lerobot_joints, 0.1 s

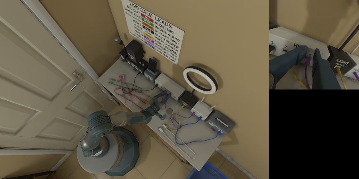R joints 38 24 126 155 49 7, 593 -344 938, 92 -32 -23, -30 -95 10, 20. Torso joints 20. Base. Camera 203 -434 2046, 27 28 -92, 45 -88 -14
{"j1.pos": 38.4, "j2.pos": 24.2, "j3.pos": 125.9, "j4.pos": 154.9, "j5.pos": 49.2, "j6.pos": 6.6, "grip.pos": 22, "t1.pos": 20.4, "forward.pos": 0.0, "left.pos": 0.0, "turn_left.pos": 0.0}

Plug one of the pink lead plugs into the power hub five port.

{"j1.pos": 37.6, "j2.pos": 18.9, "j3.pos": 128.5, "j4.pos": 148.9, "j5.pos": 47.0, "j6.pos": 11.7, "grip.pos": 23, "t1.pos": 20.4, "forward.pos": 0.0, "left.pos": 0.0, "turn_left.pos": 0.0}
